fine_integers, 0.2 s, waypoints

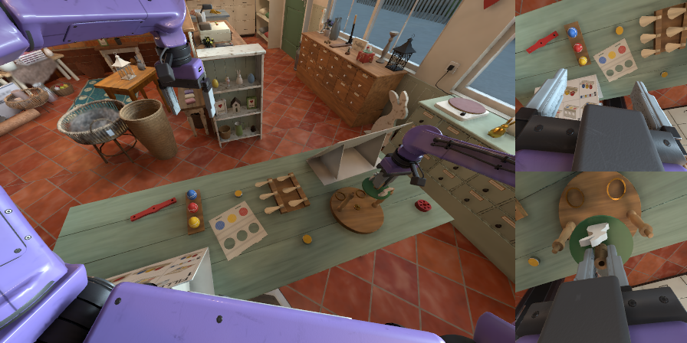R 550 -399 1001, 0 0 -100, 25 -97 0, 19. L 534 245 1262, 0 0 -100, 0 -100 0, 94. Base. Camera 126 10 1531, 62 8 -78, 13 -99 0
55033,-39881,100080,31125,4031,-12,1880,53358,24493,126188,-31413,-5,-28,9400,0,0,0

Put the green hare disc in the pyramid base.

55009,-39856,100112,31122,4019,-4,0,53329,24520,126196,-31419,-9,-30,9400,0,1,-4
